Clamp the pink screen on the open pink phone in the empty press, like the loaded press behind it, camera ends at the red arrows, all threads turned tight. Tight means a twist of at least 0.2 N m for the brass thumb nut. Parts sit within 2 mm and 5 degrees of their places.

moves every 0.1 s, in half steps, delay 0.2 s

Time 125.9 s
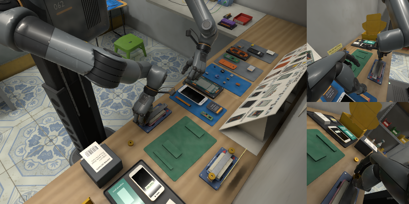C548 R489686394498600497436496423017t517531623i525563624m506566625r487540561e466583361 L537653432453588497493500600038t517491624i527417625m506456575r487460567e517561515

R499500498502550499500r500501497
R499500498500590500500e485520479
R499500498501608502500t503524491i499488496m500486495
R500500500501608502500t503527489i499486495m500485494r500501499
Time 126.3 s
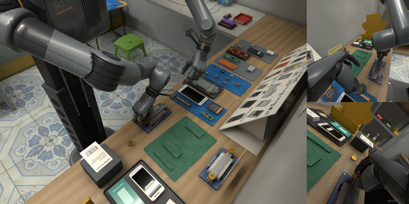C548 R489686394498600498419497441018t516531623i525564625m506566625r487541558e466584359 L537653432453588497493500600038t517491624i527417625m506456575r487460567e517561516

R498500501500610500500t504530487i499484494m500483493e472514444
R498500501500610500500t504530487i499483494r500501499
R499500503502610499500e455504424
R499498503502610499500
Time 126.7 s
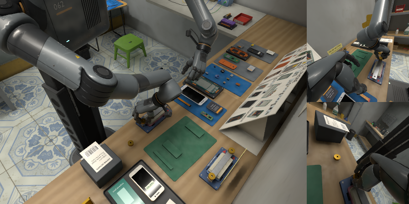C548 R489686393497600500402497519017t516531623i525564625m506566625r487542557e460588350 L537653432453588497493500600038t517491624i527417625m506456575r487460567e517561515

R501498504502610499500e439496421
R502500506502610499500
R503500505502610499500e437482432
R503500505502604499500
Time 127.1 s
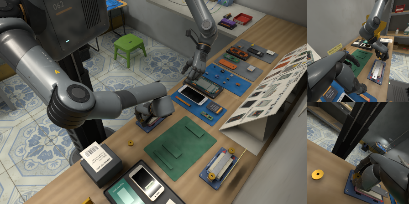C548 R488686393497600502446497584017t517531623i525564625m506566625r486543556e449588333 L537653432453588497493500600038t517491624i527417625m506456575r487460567e517561515

R506498505501580497500
R508498504501558497500
R507500503501548497500e484486484
R505498504501546497500
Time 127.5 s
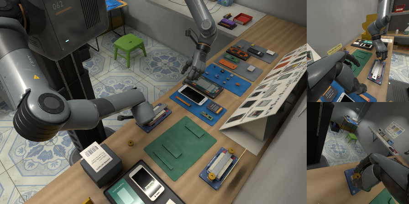C548 R487686394499600503515497599017t517531623i525563625m506565625r486543556e438582321 L537653432453588497493500600038t517491624i527417625m506456575r487460567e517561515

R505498507503548498500
R505498507503554498500
R503498505501560497500i499486495m500487495
R503500505498566497500
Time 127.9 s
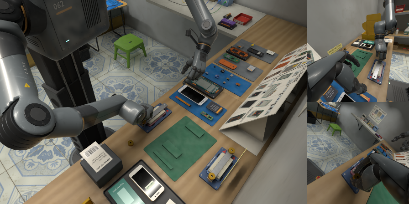C548 R487686395500600504546497589017t517529623i525562624m506564624r486543556e430587318 L537653432453588497493500600038t517491624i527417625m506456575r487460567e517561516

R505500507498576497500
R505502507498588497500t504530488i499487495
R505502504499598498500e394602628
R504502502497606499500
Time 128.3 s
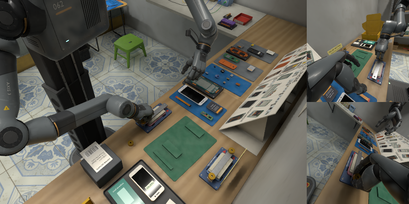C548 R488686395502600503585497553017t516529623i525562624m506564625r486543556e402610325 L537653432453588497493500600038t517491624i527417625m506456575r487460567e517561516

R504502502496610501500e446572658
R503502501496612501500
R503502501497612499500e502536649
R502504499497610499500
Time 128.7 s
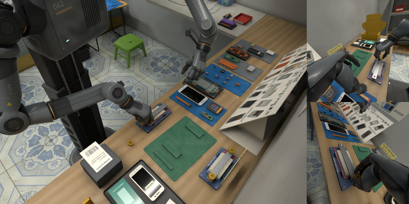C548 R489686395503600500595498468017t516530623i525562624m506564625r486543556e383631362 L537653432453588496493500600038t517491624i527417625m506456575r487460567e517561516

R502504499496612501500t505531487
R502504499497610502500e571500604
R500502500497578502500e564498551
R499502498497534502500t505532487i499486495m500485493
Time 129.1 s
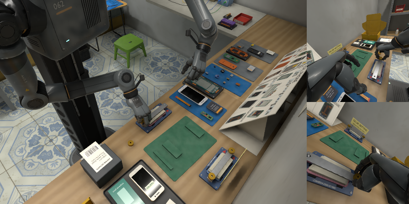C548 R489686395503600498550497414017t516530623i525563624m506565625r486543556e388634384 L537653432453588497493500600038t517491624i527417625m506456575r487460567e517561516

hold
hold
R497502499t505529488i499487495m500486494
Rt502514496i500494498m500493498
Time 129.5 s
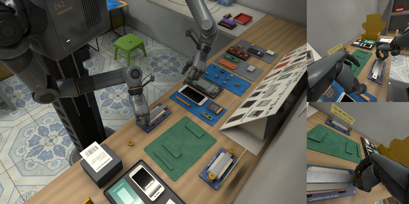C548 R489686395502600497528496404017t516530623i525563624m506565625r486543556e396634391 L537653432453588497493500600038t517491624i527417625m506456575r487460567e517561516

Rt499500500i500499500m500500501e503502486
R497500499500500500500t500499500i500501500m500501500
Rt500499500i500501500m500501500
Rt500499500i500502500m500502500
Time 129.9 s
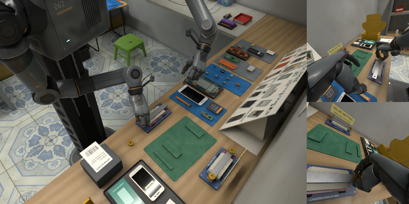C548 R489686395501600496527496404020t516529623i525564624m506566625r486543556e397634390 L537653432453588496493500600038t517491624i527417625m506456575r487460567e517561515

R500500500t500497500i500503500m500504500
Rt500494500i501506500m500504499r500498505
Rt501495500r500499505
Rt501498500i500502500r500499505
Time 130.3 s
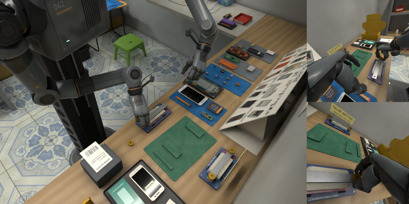C548 R489686395501600497527496404026t516526623i525567624m506569625r486542556e397634389 L537653432453588497493500600038t517491624i527417625m506456575r487460567e517561515

Rr500499506
hold
R500498500r500500504e505500487
Re506500484
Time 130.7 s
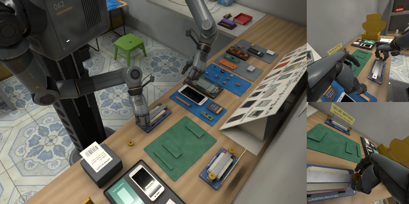C548 R489686395501600497527496404031t517523623i526570624m506571624r487540564e397634389 L537653432453588497493500600038t517491624i527417625m506456575r487460567e517561515

R499500498500498500500r500500501
R499500498500466500500
R498498501500420500500
R496498501500392500500e447494376
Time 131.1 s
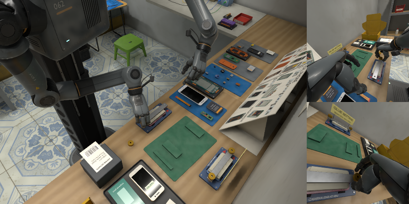C548 R489686395502600497531496405031t517523623i526570624m506571624r487540567e397634387 L537653432453588497493500600038t517491624i527417625m506456575r487460567e517561515

R494496499502386499500
R496498498503384501500e476464354
R499498498503382501500
R500498500502382499500e527430351
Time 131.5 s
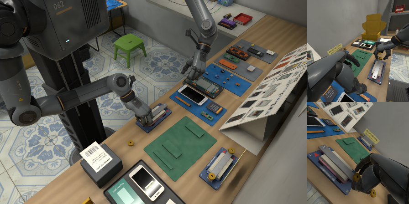C548 R488685395503600498588496453031t517523623i526570624m506571624r487540567e388633365 L537653432453588497493500600038t517491624i527417625m506456575r487460567e517561516

R500498500502384499500
R501498497503394501500
R501496497503404501500
R501496497503414501500e623384418
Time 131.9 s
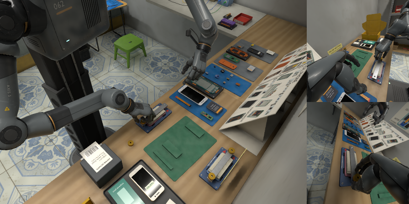C548 R488686395503600500593497535031t517523623i526570624m506571624r487540567e393619335 L537653432453588497493500600038t517491624i527417625m506456575r487460567e517561515

R502498496503432501500
R504498495503448501500
R502498499501454502500
R500498500501456502500
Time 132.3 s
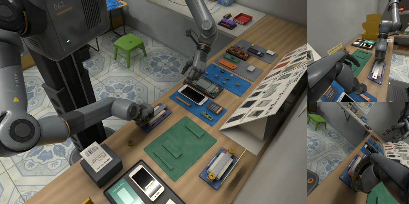C548 R488685395503600503559496580031t517523623i526570624m506571624r487540567e417597318 L537653432453588497493500600038t517491624i527417625m506456575r487460567e517561516

R501498502501456502500
R504498502500454500500e669352598
R508500494499454498500
R505498494498452501500t500502500e600426618
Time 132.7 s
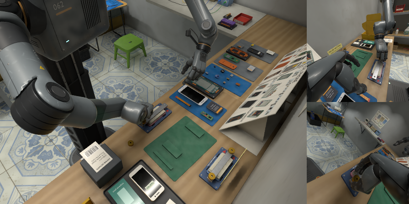C548 R488685396501600505530495595032t517522624i526570624m506571624r487540567e442575321 L537653432453588497493500600038t517491624i527417625m506456575r487460567e517561516

R501498497498450501500t500502500e553472578 Le501500502
R496498498498448501500e522504536 Le501500502
R497500495500438500500e511522524 Le500502500
R497502495501426502500e515530533
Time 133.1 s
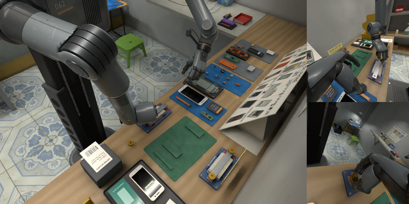C548 R489685395500600504495496600032t517522624i526570624m506571624r487540567e464558342 L537653433453588496493500600038t517491624i527417625m506456575r487460567e517561515

R501502497499414503500e520534547
R501502502498402501500e518542551
R502502503500390500500e512554550
R500502500500384500500e507560549
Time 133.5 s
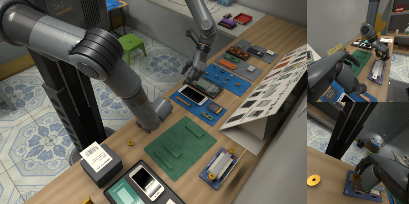C548 R488685394498600503441496581031t517523624i526570624m506571624r487540567e467564349 L537653432453588497493500600038t517491624i527417625m506456575r487460567e517561516

R501502497498400501500e502552542
R503500498498442501500
R501502502500480500500
hold
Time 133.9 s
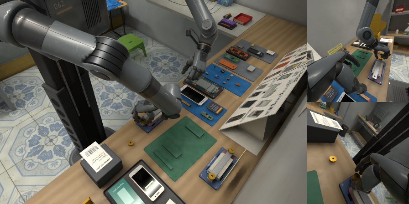C548 R489686393496600500402496519031t517523624i526570624m506571624r487540567e469574359 L537653432453588497493500600038t517491624i527417625m506456575r487460567e517561516

hold
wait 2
R499500503
hold
hold
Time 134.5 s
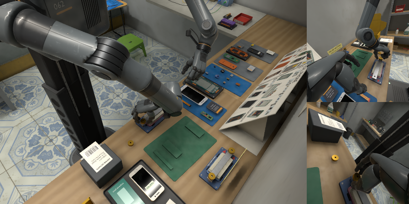C548 R489686394496600500401496515031t517523624i526570624m506571624r487540567e469575360 L537653432453588497493500600038t517491624i527417625m506456575r487460567e517561516

hold
Rt500504500i500497500m500497500
Rt500509500i499491500m500491500
R499498498m500491500e496506491
Rt501509498i500497499m500497499r500500499
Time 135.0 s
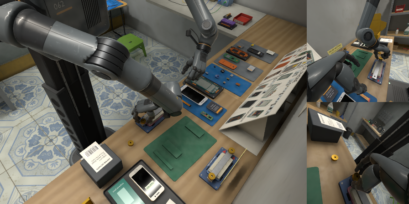C548 R489686394496600500401496515027t517525624i525568625m506569624r487540567e469575360 L537653432453588497493500600038t517491624i527417625m506456575r487460567e517561516

Rt502519493i499492497m500494496r500500497
Rt503530487i499486495m500488494
Ri499485495m500487494r500500497
Rt504530488i499483494m500485494r500500497
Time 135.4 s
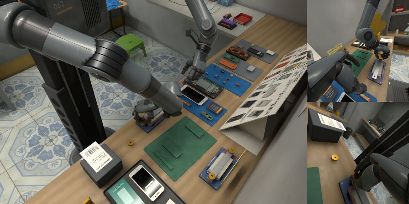C548 R489686394497600500401497515018t517531623i525565624m506565624r487540564e468576359 L537653432453588497493500600038t517491624i527417625m506456575r487460567e517561516

Rt504529488r500500497e495502493
R498498497r500500497
Rt504530487r500500497e496506491
hold
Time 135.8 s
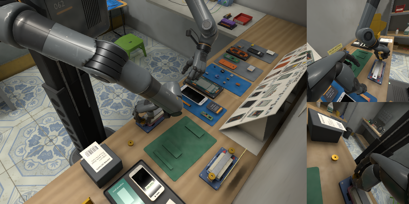C548 R489686394497600500401496515017t517531623i525565624m506565624r487540561e468576359 L537653432453588497493500600038t517491624i527417625m506456575r487460567e517561516

R499498498500510500500r500501498
R498498497500540500500e480512456
R496498498500570500500
R496498498500582500500r500501499
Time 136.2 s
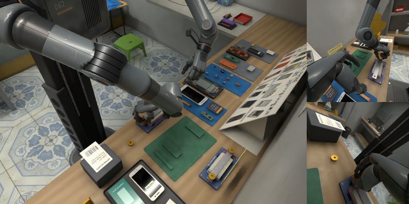C548 R489686394496600500402496521017t516531623i525565624m506565624r487541558e467578357 L537653432453588496493500600038t517491624i527417625m506456575r487460567e517561516

R497498499500584500500
R497498502500584500500
R497498502500584500500
R497498502502584499500
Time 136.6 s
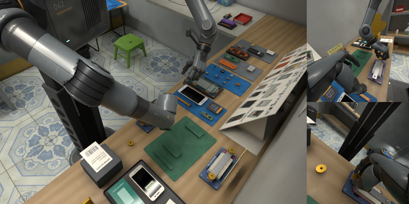C548 R488686393497600502432497573017t515531623i525565624m506565624r487542557e460579342 L537653432453588497493500600038t517491624i527417625m506456575r487460567e517561516

R498498504502584499500
R498498504500584500500
R501498504500582500500t507530487r500501499
R501498504502582499500
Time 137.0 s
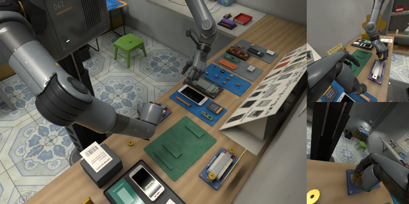C548 R488686394499600503487497599017t516531623i525564624m506565624r487542557e449579328 L537653432453588497493500600038t517491624i527417625m506456575r487460567e517561516

R501498504502582499500
R501498504500582500500
R502500506500582500500
R502500506499582498500
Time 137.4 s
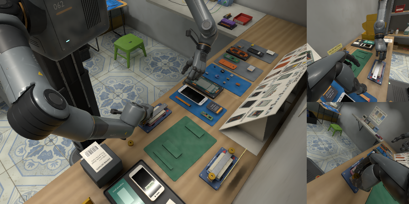C548 R488686394501600503547496588017t518531623i525565624m506564624r486543556e439579320 L537653432453588497493500600038t517491624i527417625m506456575r487460567e517561516

R502500506499582498500
R503500505499582498500
R503500505500582500500e480556516
R503500505500582500500
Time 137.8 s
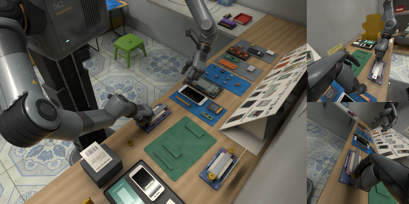C548 R488686394503600502589497545017t518530623i525564624m506564624r486543556e433584318 L537653432453588497493500600038t517491624i527417625m506456575r487460567e517561516

R505500504499572498500e491560530
R504500502497540499500t503531487i499485495
hold
R504500502
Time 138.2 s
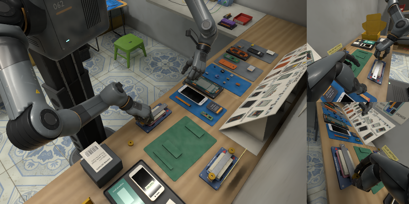C548 R488685395503600500600497491017t518530623i525564624m506564624r486543556e429596322 L537653432453588497493500600038t517491624i527417625m506456575r487460567e517561516

hold
R504500502499506498500
R504500502499530498500
R506500501500550500500
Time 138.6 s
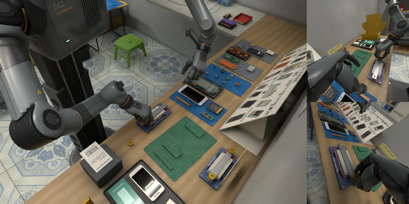C548 R488685395503600500599497487017t517530623i525564624m506564624r486543556e429598324 L537653432453588497493500600038t517491624i527417625m506456575r487460567e517561516

R506500501500558500500e498548540
R504500499499552498500
R504500499499530498500
hold
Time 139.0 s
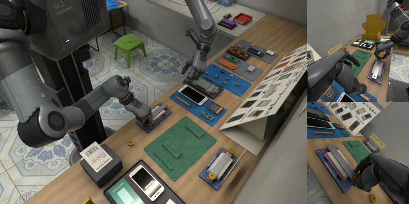C548 R488685395503600499589497454017t517530623i525564624m506564624r486543556e428605329 L537653432453588497493500600038t517491624i527417625m506456575r487460567e517561516

hold
R504500499498524501500
R506500498498546501500e501534540
R504500499500534500500
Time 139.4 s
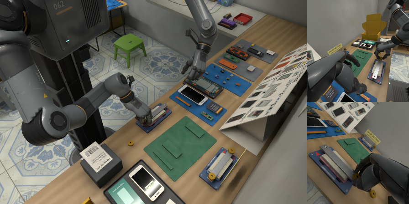C548 R488685395503600499584497445017t517530623i525564624m506564624r486543556e427609332 L537653432453588497493500600038t517491624i527417625m506456575r487460567e517561516

R503500498499512498500
hold
hold
R505500497500524500500
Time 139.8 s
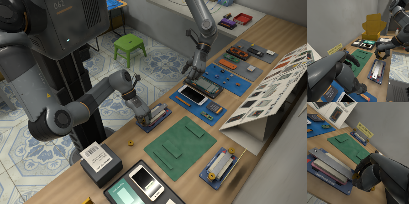C548 R488685395503600498570497429017t517530623i525564624m506564624r486543556e427613337 L537653432453588496493500600038t517491624i527417625m506456575r487460567e517561516

R505502497500546500500
R503502498498536501500
hold
hold
